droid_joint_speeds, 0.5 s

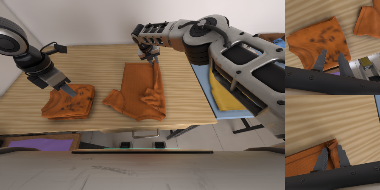R joints 88 -11 -125 33 91 -78 49, 605 -76 831, 21 -42 -88, -9 -91 41, 26. L joints 114 77 -117 131 92 -84 20, 323 294 916, 0 0 -100, -54 -84 0, 32. Torso joints 373. Base. Head 0 58. Camera 109 0 1232, 53 0 -85, 0 -100 0

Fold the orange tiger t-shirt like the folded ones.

[0.02, 0.00, 0.02, 0.03, 0.00, -0.01, 0.02, 0.64, 0.00, 0.00, 0.00, 0.00, 0.00, 0.00, 0.00, 0.71, 0.000, 0.000, 0.000, 0.000, 0.00, 0.00]
